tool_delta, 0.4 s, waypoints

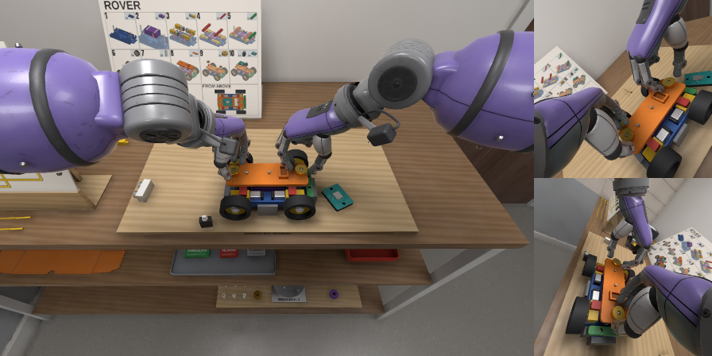R 66 347 323, 1 100 0, -92 1 39, 30, tips 15 24 124, 23 69 125, 6 69 126, -10 40 65. L -65 346 321, 0 100 0, -36 0 -93, 30, tips 15 -24 124, 24 -69 125, 6 -69 125, -10 -40 65. Base. Head 0 50. Camera 1253, 0 77 64, 100 0 0

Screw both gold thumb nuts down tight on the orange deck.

R501500502500500418491t500505500i500496500m500494500r500500502 L499499502500500419491t500495500i500505500m501505500r500500502 B500500500
